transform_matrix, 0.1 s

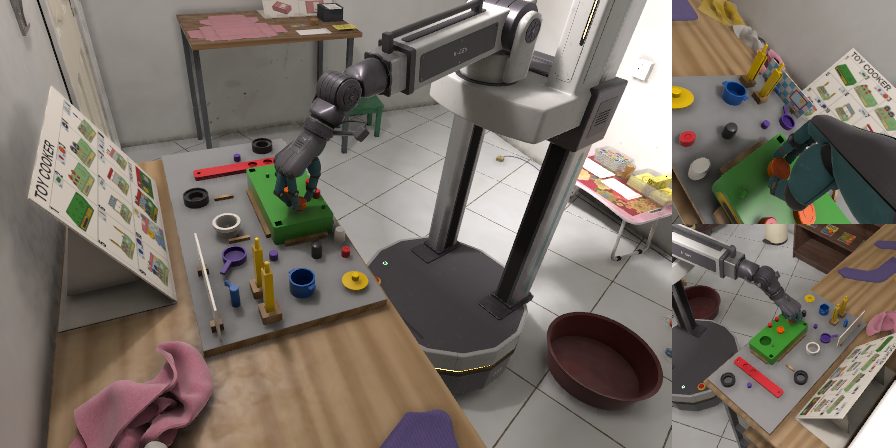R 661 52 931, 0 1 -100, 100 8 0, 23, tips 15 27 122, 24 64 123, 6 67 122, -7 29 64, -17 31 57. Base. Camera 1079 712 1473, -49 -62 -61, -81 59 4
matrix: -0.084 0.996 -0.003 0.661 0.996 0.084 0.009 0.052 0.009 -0.002 -1.000 0.931; gripper: 0.023; thumb: 0.015 0.027 0.122; index: 0.024 0.064 0.123; middle: 0.006 0.067 0.122; ring: -0.007 0.029 0.064; little: -0.017 0.031 0.057
base: 0.000 0.000 0.000

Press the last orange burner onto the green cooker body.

matrix: -0.084 0.996 -0.006 0.661 0.996 0.084 0.033 0.053 0.033 -0.003 -0.999 0.930; gripper: 0.008; thumb: 0.018 0.052 0.113; index: 0.021 0.049 0.119; middle: 0.006 0.056 0.117; ring: -0.008 0.029 0.063; little: -0.016 0.031 0.057
